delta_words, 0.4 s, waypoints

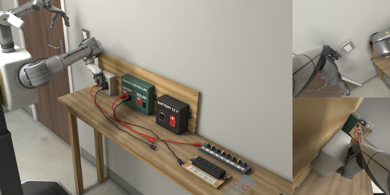R -312 929 2018, 2 100 2, 68 0 -74, 9, tips 17 38 133, 26 63 135, 6 63 135, -11 47 61. L -582 580 2199, 0 100 0, -73 0 -69, 104, tips 9 10 133, 25 -112 135, 6 -113 135, -11 -113 131. Base. Camera 1859, 0 45 89, 100 -1 0

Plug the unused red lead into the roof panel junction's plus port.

R left 1 tipaway 1 close 9t507548470i493472486m500474485r500499500 L right 2 down 2 away 3 tipaway 0
